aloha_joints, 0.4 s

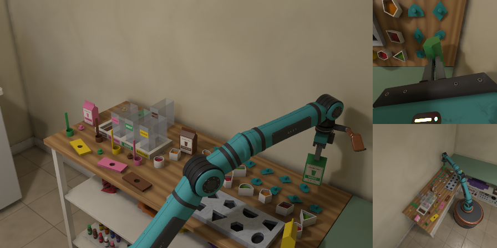R joints 5 32 46 0 102 51, 941 -81 201, 0 0 -100, 83 56 0, 6. Base. Camera -208 -942 1103, 45 74 -50, 86 -51 2
[0.092, 0.557, 0.802, 0.003, 1.779, 0.888, 0.05, 0.000, 0.000, 0.000]

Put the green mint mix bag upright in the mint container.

[-0.032, 0.414, 0.987, 0.001, 1.738, 0.816, 0.05, 0.000, 0.000, 0.000]
